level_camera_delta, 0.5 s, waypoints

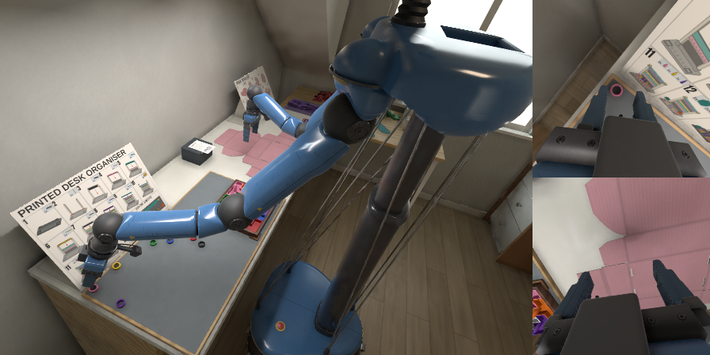R 9 729 1283, 0 100 0, 40 0 92, 94. L -413 787 476, -39 92 -5, -12 0 99, 42. Base. Camera 869, 8 61 79, 99 -12 0

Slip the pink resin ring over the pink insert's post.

R500500500 L492514494500500501500 B500500500
